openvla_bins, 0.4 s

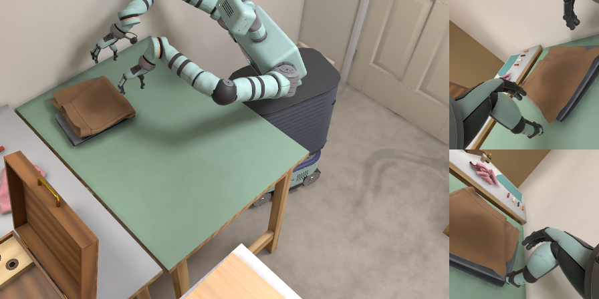R -477 -363 1872, -16 66 73, -92 18 -36, 61, tips 13 3 104, 18 76 105, 3 76 105. L -348 -231 1762, -11 65 75, 90 -25 35, 62, tips 12 -2 104, 18 -77 105, 3 -77 105. Base. Camera 1392, 1 -63 -78

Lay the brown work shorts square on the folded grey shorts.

127 117 112 136 145 117 214 128 126 128 128 130 128 128 130 128 132 126 106 137 142 114 215 128 129 128 128 126 128 128 126 128 128 128 128
